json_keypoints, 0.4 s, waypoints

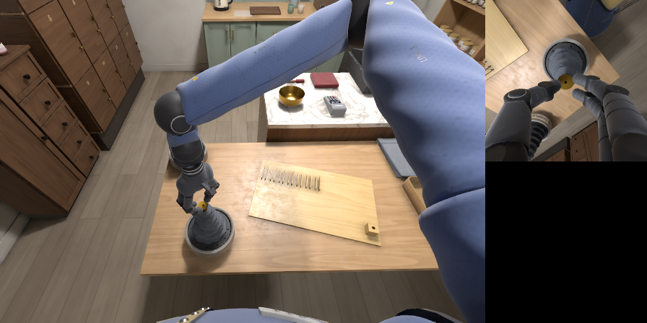R 500 134 1081, 0 0 -100, -67 74 0, 20, tips 0 -21 177, 15 22 178, -15 23 178. Base. Head 0 50. Camera 135 -2 1727, 64 0 -77, 0 -100 0
{"arm": {"points": [500.1, 133.1, 1201.4, 513.5, 118.7, 1081.3, 486.6, 148.6, 1081.5], "thumb": [0.0, -20.6, 176.8], "index": [15.2, 21.5, 178.1], "middle": [-15.2, 22.8, 177.8]}, "base": [0.0, 0.0, 0.000], "head": [0.001, 0.872]}

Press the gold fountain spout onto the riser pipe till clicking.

{"arm": {"points": [500.2, 133.2, 1201.4, 508.6, 124.2, 1081.4, 491.7, 143.0, 1081.4], "thumb": [0.0, -12.7, 176.8], "index": [15.2, 13.6, 178.1], "middle": [-15.2, 16.4, 177.8]}}
